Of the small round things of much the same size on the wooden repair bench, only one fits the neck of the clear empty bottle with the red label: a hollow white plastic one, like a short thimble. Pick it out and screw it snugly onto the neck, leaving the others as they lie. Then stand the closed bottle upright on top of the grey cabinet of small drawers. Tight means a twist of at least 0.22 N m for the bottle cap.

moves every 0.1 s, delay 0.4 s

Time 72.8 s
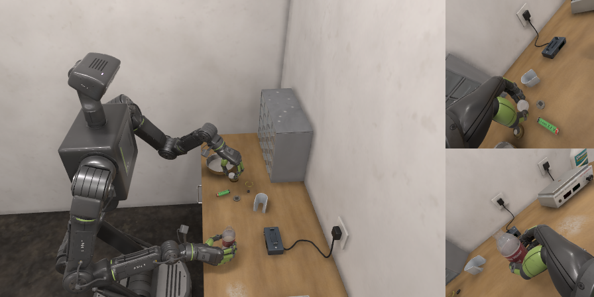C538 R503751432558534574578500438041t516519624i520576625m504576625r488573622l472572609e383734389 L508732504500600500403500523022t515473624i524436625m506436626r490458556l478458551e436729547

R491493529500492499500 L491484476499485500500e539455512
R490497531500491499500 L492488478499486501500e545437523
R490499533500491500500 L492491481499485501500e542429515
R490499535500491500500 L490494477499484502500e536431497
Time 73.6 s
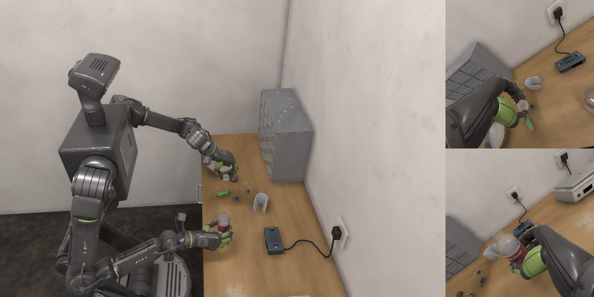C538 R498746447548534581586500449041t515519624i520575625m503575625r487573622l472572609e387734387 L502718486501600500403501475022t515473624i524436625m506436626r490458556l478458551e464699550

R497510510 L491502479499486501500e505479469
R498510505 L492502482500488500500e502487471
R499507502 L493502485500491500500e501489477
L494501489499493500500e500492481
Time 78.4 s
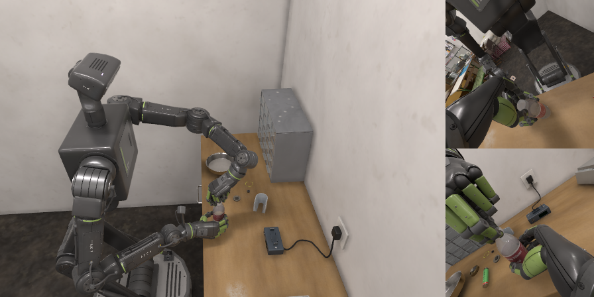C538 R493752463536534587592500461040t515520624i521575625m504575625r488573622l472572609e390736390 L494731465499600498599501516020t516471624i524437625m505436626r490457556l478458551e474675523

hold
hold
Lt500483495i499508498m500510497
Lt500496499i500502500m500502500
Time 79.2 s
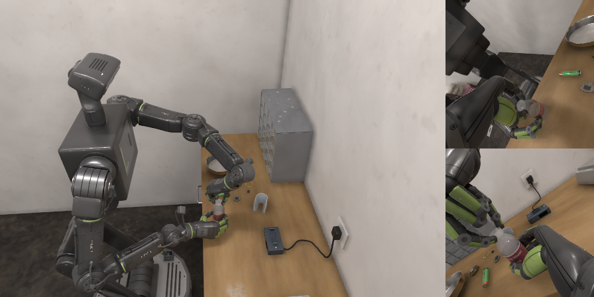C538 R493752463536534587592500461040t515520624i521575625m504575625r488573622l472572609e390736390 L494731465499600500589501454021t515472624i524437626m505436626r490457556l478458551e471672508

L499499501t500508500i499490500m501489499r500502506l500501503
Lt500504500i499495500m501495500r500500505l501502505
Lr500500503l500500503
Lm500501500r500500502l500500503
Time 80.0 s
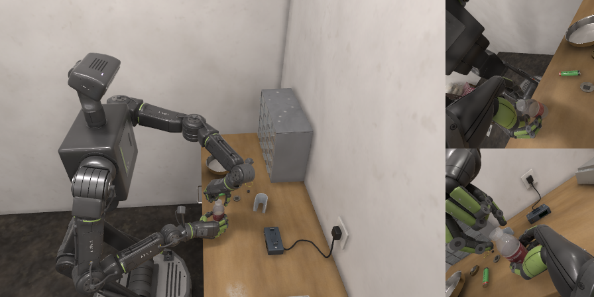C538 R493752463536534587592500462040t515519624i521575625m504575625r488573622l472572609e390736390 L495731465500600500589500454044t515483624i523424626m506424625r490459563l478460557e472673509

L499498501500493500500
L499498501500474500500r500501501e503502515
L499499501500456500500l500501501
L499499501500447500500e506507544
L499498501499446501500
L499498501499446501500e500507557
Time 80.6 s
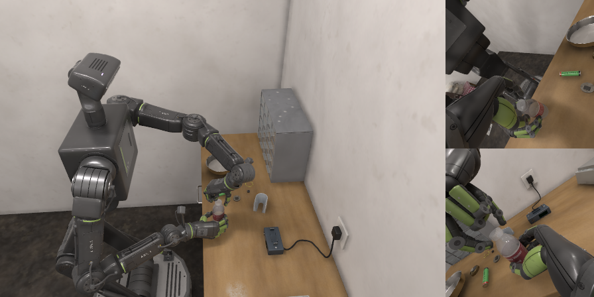C538 R493752463536534587592500462040t515519624i521575625m504575625r488573622l472572609e390736390 L495731465500600500592500461044t515483624i523424626m506424625r490459565l479460559e472673511

L499498501499446501500
L499498501499446500500
L499498500499447500500e490498552
L499498500499450500500
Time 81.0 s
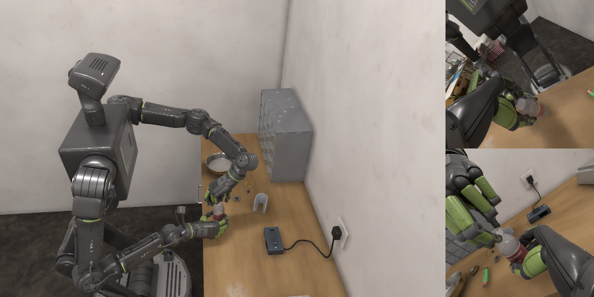C538 R493752463536534587592500462040t515519624i521575625m504575625r488573622l472572609e390736390 L495731465500600501593500536044t515483624i523424626m506424625r490460566l479461560e474676532

L499497500498453500500e492479535
L498498499498460500500
L498498499499465501500
L499499499500468501500e499477505
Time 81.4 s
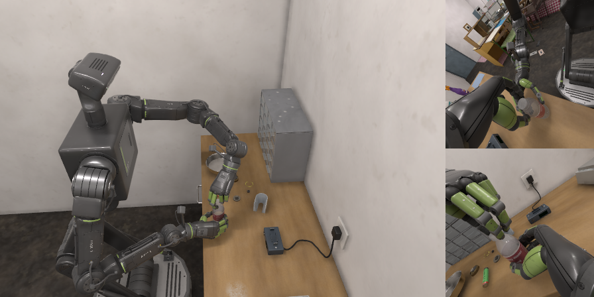C538 R493752463536534587592500462040t515519624i521575625m504575625r488573622l472572609e390736390 L494731465500600501541499591044t515483624i523424626m506424625r490460566l479461560e471675553

L499499500500469501500e501476499
L497499500499469501500
L498499500499469501500
L499500500500467501500
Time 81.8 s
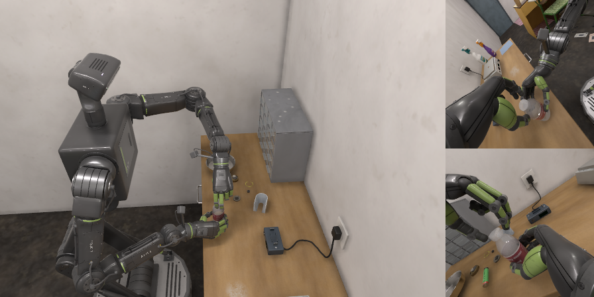C538 R493752463536534587592500462040t515519624i521575625m504575625r488573622l472572609e390736390 L494731465500600501490500599044t515483624i523424626m506424625r490460566l479461560e469668559

L500499499500459500500e505514486
L500500500500452500500e508513475
L500499500500448500500
L500499500500447501500e510509457
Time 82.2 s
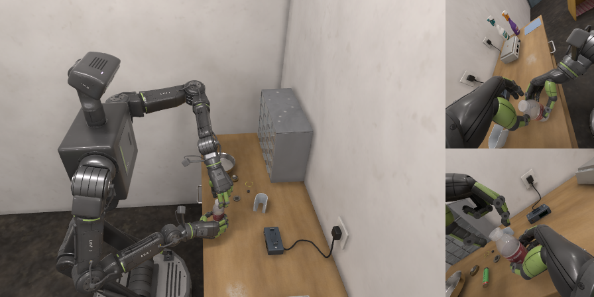C538 R493752463536534587592500462040t515519624i521575625m504575625r488573622l472572609e390735390 L494731465499600500442499581044t515483624i523424626m506424625r490460566l479461560e470663558

L500500500500446501500
L499500501501446501500
L499500501501446501500e502511452
L499500501501449501500
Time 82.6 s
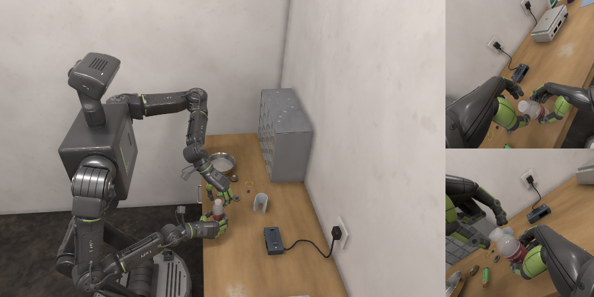C538 R493752463536534587592500462040t515519624i521575625m504575625r488573622l472572609e390736390 L495731465500600499403500524044t515483624i523424626m506424625r490460566l479461560e473669545

L498499501501468501500e499504473
L498500501501489501500
hold
L499499502500500500500
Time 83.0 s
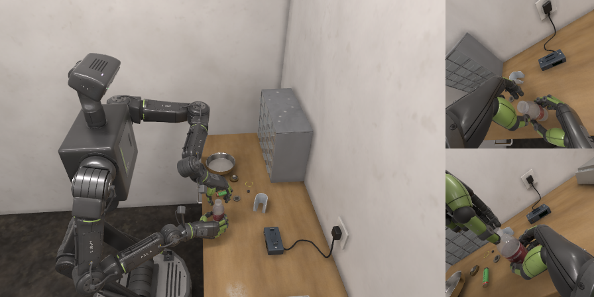C538 R493752463536534587592500462040t515519624i521575625m504575625r488573622l472572609e390736390 L495731465500600499410500456044t515483624i523424626m506424625r490460566l479461560e474673531

L499499501
Lt500494500i500507500m500506500
L498500501t500488500i500513500m500512500
Rt501530491i500483496m500490497 L497501502t500488500i500513500m500512500
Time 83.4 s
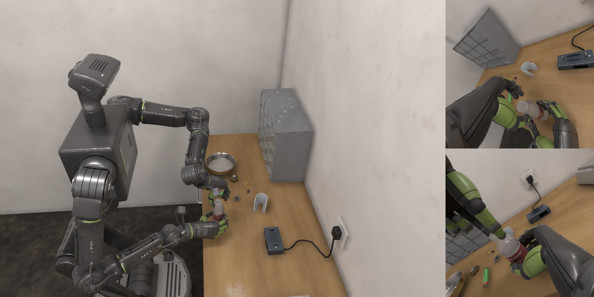C538 R493752463536534587592500462040t514519624i521575625m504575625r488573622l472572609e390736390 L495731465500600500426500433044t515483624i523424626m506424625r490460566l479461560e474674524

L497501503t500490500i500507500
Lt500502500m500505500
Lt501488497i499507498m500505498r500500499l500500499
L499500501500503500500t502476491i498513495m500510495r500500497l501500497
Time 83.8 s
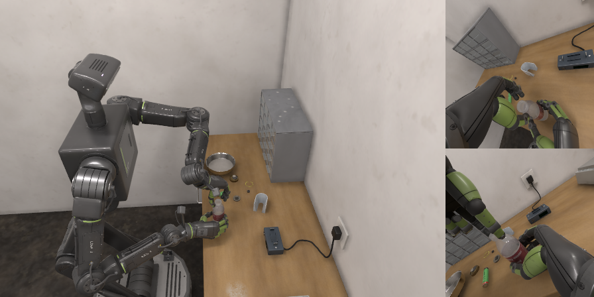C538 R493752463536534587592500462040t515519624i521575625m504575625r488573622l472572609e390736390 L495731465500600500426500433033t515478625i524430626m506429625r490460566l479461560e474674524

L499500501500522500500t503466486i498517493m499513493
L499499501500542499500r500500497l501499497
L499499502500552499500i497518494m500514494r500500497l501499497e500482542
L499498502499553499500
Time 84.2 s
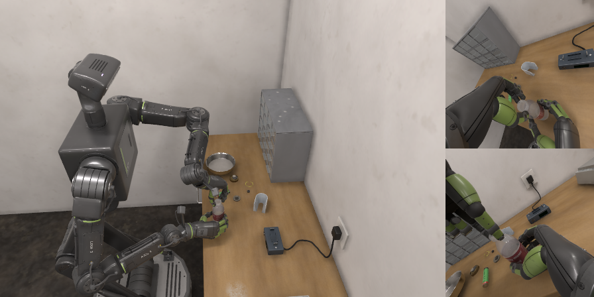C538 R493752463536534587592500462040t515519624i522574625m504575625r488573622l472572609e390736390 L494731466500600500426500433023t515475625i524436626m506436626r490460566l478461559e474674524

L500498501499554499500r500500497l500500498
L500498501500554499500t502469488m499514494r500500497l500500498e491487543
L500498501500552499500t502470489i497518494m499513494l500500498
Re500500500 L499498501499550500500t502472490i497517494m499513495r500499498l500499498e491484529
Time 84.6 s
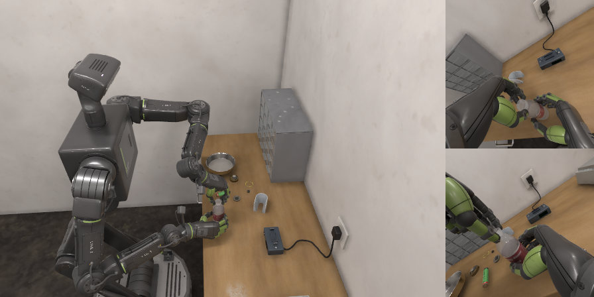C538 R493752463536534587592500462040t515519624i522575625m504575625r488573622l472572609e390736390 L494732465500600500403500477020t516472624i525437625m505437625r490460562l479460556e474670536

L500498500499543500500t502473490i497516494m499512495e494478516
L501497500499534499500t502475491m499511495
L501497500499530499500i497515495r499499499l500499499
L501497500499529499500
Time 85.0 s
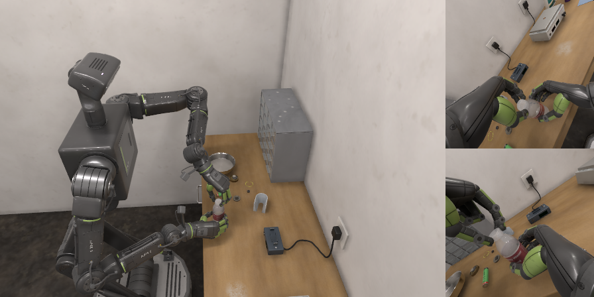C538 R493752463536534587592500462040t515519624i522575625m504575625r488573622l472572609e390736390 L494732466500600501420499560020t516472624i524437626m507436625r491460558l479460553e470662556

L501497500499528499500r499499499
L501497500499528499500t501474491i498516494m500512495r500498499e500522503
L501498500500527499500e500536502
L501498501500531499500e500545496
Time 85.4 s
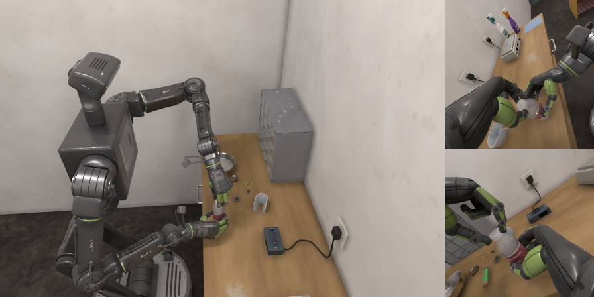C538 R493752463536534587592500461040t515519624i522575625m504575625r488573621l472572609e390735390 L494732466500600501455499589021t516472624i524436626m506436625r490459557l479459552e470657558

L500499501500539499500e501545485
L500499501500546500500
L499500500501551499500
L499500499501553499500
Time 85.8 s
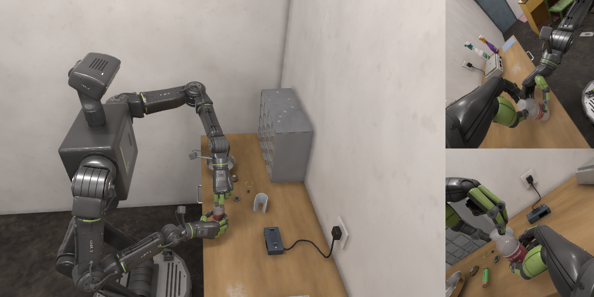C538 R493752463536534587592500461040t516519624i522575625m504575625r488572621l472572609e390736390 L494732465500600500495500600020t516472624i524437626m506436625r490457556l478458551e470665558

L498500499500554499500
L498500499500554499500e505492442
L499500500501554498500
L499500501501554498500t504473490i497515495
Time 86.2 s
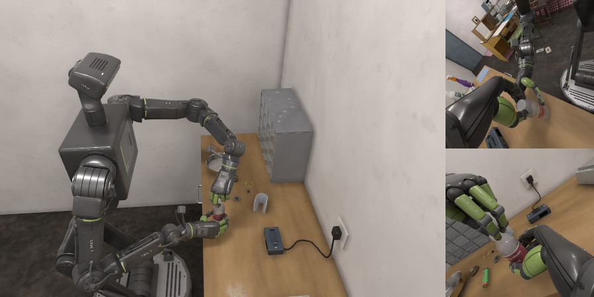C538 R494752463536534587592500461040t516519624i522575625m504575625r488572621l472572609e390736390 L494732466500600500556500583020t515472624i524437625m506436625r490457556l478458551e472678547

L499501501501554498500
L499500501502549498500e493490462
L499500501502531498500
hold
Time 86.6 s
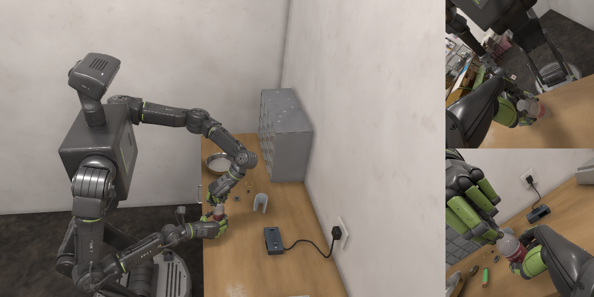C538 R493752463536534587592500461040t516519624i522575625m504575625r488572621l472572609e390736390 L494732465499600499598501518020t514472624i524437625m506436625r490457556l478458551e474676524

hold
hold
Lt502480494i498511497m499508497
Lt500494499i499503499m500502499
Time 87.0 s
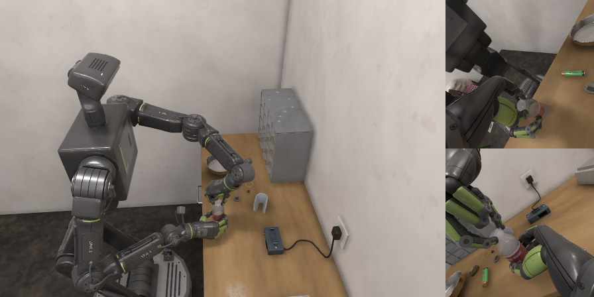C538 R493752463536534587592500461040t516519624i522575625m504575625r488572621l472572609e390736390 L494732465499600499589501455021t516472624i524437626m506437625r490457556l478458551e472673509

Lt500501500i500499500m500499500
Lt500503500i500497500m501497500
Lt500505500i500494500m500495500
Lt500511500i500487500m500487500r500502503l501502503
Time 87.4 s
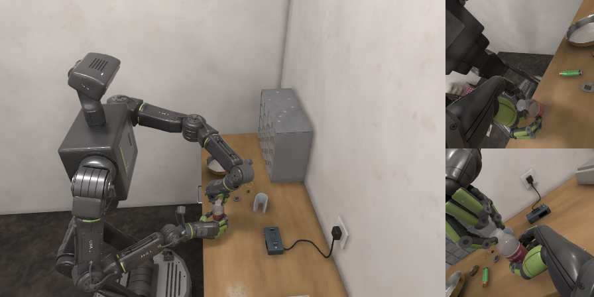C538 R493752463536534587592500461040t516519624i522575625m504575625r488572621l472572609e390736390 L494732465500600500589500454021t516472624i524437626m506437625r490457556l478458551e471673509

Lt500508500i500489500m500489500r500502506l500502505
Lt500504500i500494500m500494500r500501504l500501504
Lr500501503l500501502
Lr500500502l500500502
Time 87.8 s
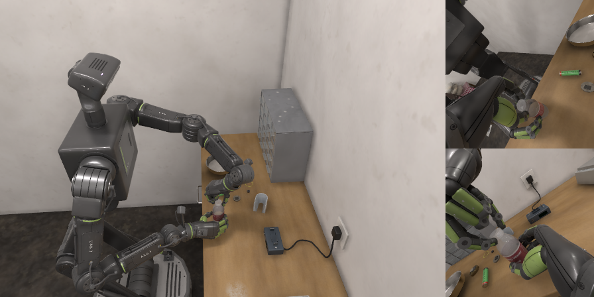C538 R493752463536534587592500461040t516519624i522575625m504575625r488572621l472572609e390736390 L494732465500600500589500454027t516476624i524433626m507434625r490457556l478458551e471673509

hold
Lr500500502
L499498501r500500502l501500502
Lr500500502
L499498501500495500500r500500502
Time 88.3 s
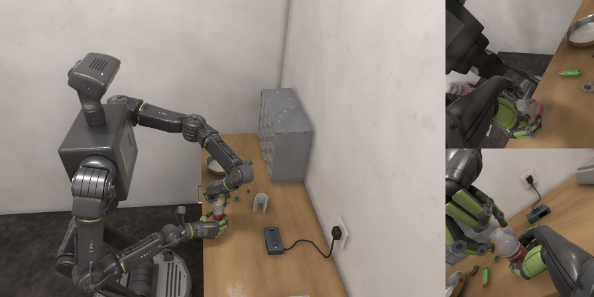C538 R493752463536534587592500462040t516519624i522575625m504575625r488572621l472572609e390736390 L494732465500600500589500454044t516483625i524423626m506424625r490459562l478461557e471673509

L500499501500477500500l500500501
L500499501499458500500r500501501l500500501e506506528
L500498502499449501500
L500498502499447501500r500500501
L499498501499448501500e501508553
